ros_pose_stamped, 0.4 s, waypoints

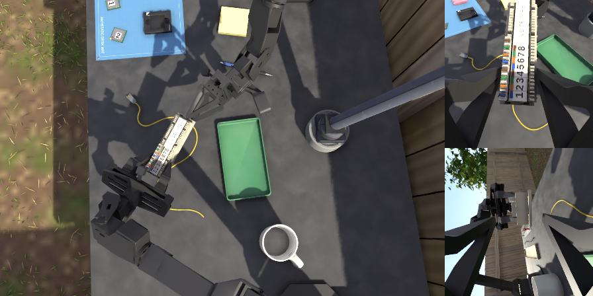R 322 -1 981, 70 70 -16, -8 -14 -99, 60. L 399 98 959, -38 -68 -63, -87 49 -1, 41. Camera 258 243 1836, 0 -20 -98, -100 0 0
right_pose: {position: {x: 0.3217, y: -0.0007, z: 0.9810}, orientation: {x: -0.709, y: 0.277, z: -0.261, w: 0.593}}
right_gripper: {position: 0.0600}
left_pose: {position: {x: 0.3987, y: 0.0980, z: 0.9593}, orientation: {x: 0.452, y: -0.780, z: 0.222, w: 0.371}}
left_gripper: {position: 0.0413}

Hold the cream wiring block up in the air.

right_pose: {position: {x: 0.3610, y: 0.0413, z: 0.9648}, orientation: {x: -0.720, y: 0.275, z: -0.267, w: 0.578}}
left_gripper: {position: 0.0313}
